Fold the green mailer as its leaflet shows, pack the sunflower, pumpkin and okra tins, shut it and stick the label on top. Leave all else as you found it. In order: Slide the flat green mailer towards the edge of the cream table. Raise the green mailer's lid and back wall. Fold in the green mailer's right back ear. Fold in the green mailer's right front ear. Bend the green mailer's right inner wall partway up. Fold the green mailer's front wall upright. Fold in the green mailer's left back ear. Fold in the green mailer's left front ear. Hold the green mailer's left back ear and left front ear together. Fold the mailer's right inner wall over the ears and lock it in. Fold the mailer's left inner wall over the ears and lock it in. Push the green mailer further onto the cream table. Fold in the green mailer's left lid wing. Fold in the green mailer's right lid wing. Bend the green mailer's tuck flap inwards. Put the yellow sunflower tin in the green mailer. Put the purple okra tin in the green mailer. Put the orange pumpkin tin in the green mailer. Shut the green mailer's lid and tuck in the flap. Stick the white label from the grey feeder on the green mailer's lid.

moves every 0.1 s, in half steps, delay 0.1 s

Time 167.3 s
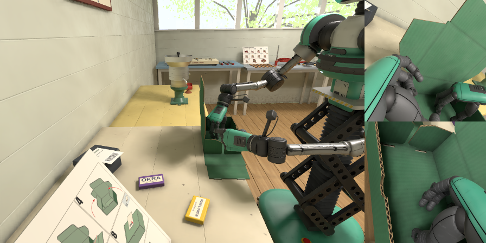C523 R543614472504600505434507425037t515521625i524572625m506573625r490540566l479539560e625564534 L546589430503531595599509494034t516489615i515421611m506457574r490460567l478461560e651573382

L503488462465508511500t499499498i500500499r500500499
Rm500508503 L504490464466508513500t499497500i500504499m500500499r500500498l501500499
Ri501513501m500506503 L503494465466508513500t500499500i500501500m500499500r500500499l501500500
Ri501507501m501504503 L503498468466506513500t501495499i501504499m500500499r500500499l500500499
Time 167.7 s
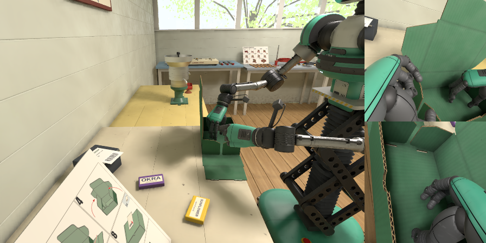C523 R542613472503600504434505425047t515521625i525588625m506577626r490540566l479539560e625564534 L548587422504554584598516485029t515484609i516423609m506457574r490460565l479461559e652568373

Ri500502501m501503503 L504500471467504515500t501492498i501507498m500500497r500500497l500500497
Ri500499501m501502502 L507508473467502518500t501490497i501509497l501500497
Ri499497500m501501501 L508512476469502519500t500503499i499496500m500500502r500500502l500500501
Ri499494500m501501501 L508516479470500521500m500500503r500500502l500500502
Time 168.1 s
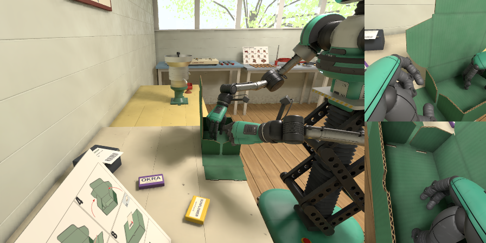C523 R542613472503600504434504425045t515521625i526586627m506576627r490540566l479539560e625564534 L550588415498573568595523478017t516476607i517430606m506457571r490460563l479461557e655565366

Ri499492500m501501501 L510522480470498521500i499493501r500500502
Ri498490500m501501501 L510526483471498523500r500500501l500500501
Ri498488500m501501501 L511526485472498524500e538494488
Ri498486499m501501501 L512528487472498524500
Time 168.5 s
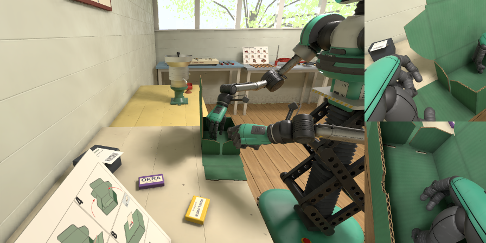C523 R542613471503600503434504425044t515521625i525584626m506574626r490540566l479539560e625564534 L552592410484585551590534473028t516483607i516422608m506457574r490460566l478461559e662564363

Ri498484499 L512530487472498524500
Ri498482499 L512532487472498524500
Ri498481498m501502500 L512530487471496526500
Ri497479497 L514530488470496525500
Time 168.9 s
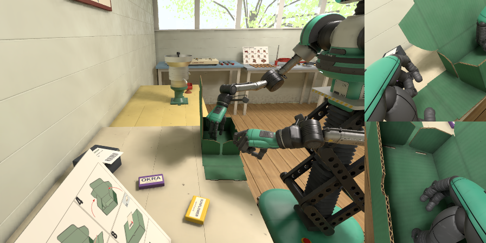C523 R542613471503600503434504425042t515521625i525583626m507572626r490540566l479539560e625564534 L555598407467588533583544466028t516483607i516422608m506457574r490460566l478461559e670563362

Ri497478497m500502500 L514530488471498523500
Ri498476497 L511532488472498524500
Ri499480497 L511534488472498524500
L510540490476498520500
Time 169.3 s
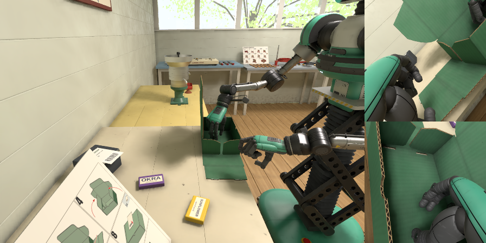C523 R542614471503600504434505425034t515521625i523567624m507572624r490540566l479539560e625564534 L558604403450585514575551458028t516483607i516422608m506457574r490460566l478461559e678564364

L505548494482498514500
Ri501508502m500501504 L497558498490498510500
Ri501513503 L491566499
Ri501513503m499500505 L473548500
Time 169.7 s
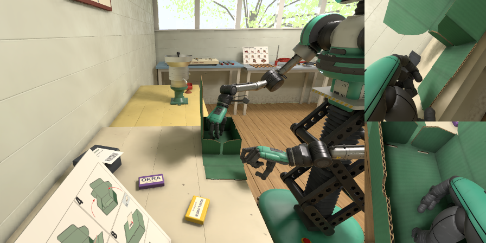C523 R542614471503600506434506425031t515521625i523560623m507574623r490540566l479539560e625564534 L558615401441581504570554453029t516483607i516422608m506457574r490460566l478461559e680564365

Ri501514502 L452520505
Ri501514502m499499505 L449478510499498502500
Ri501514502 L461442509499496504500
Ri501513502 L477420511500494510500
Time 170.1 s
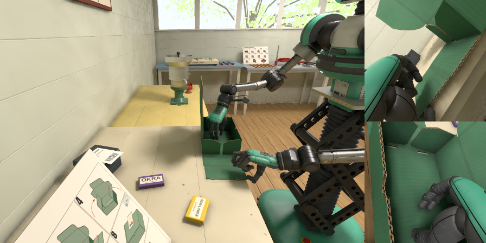C523 R542614471503600505434506425035t515521625i523568624m506573624r490540566l479539560e625564534 L550615402440580503570554454029t516484607i516422608m506457574r490460566l478461559e672566366

L487414518502492514500
Ri502510502m500500504 L492418529507492515500
L496422536511492513500
L496426549513492509500t499499499
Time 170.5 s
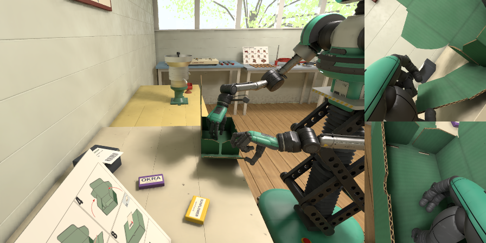C523 R542614471503600505434506425036t515521625i523573625m506570626r490540566l479539560e625564534 L549598406433574502567562459030t517485608i516422608m506457574r490460566l478461559e677572377

Rm500504503 L495434558513494507500
L495444568514498505500
Rm500505503 L495452575514502501500t499499499e495512548
L497462582514502498500e488508531
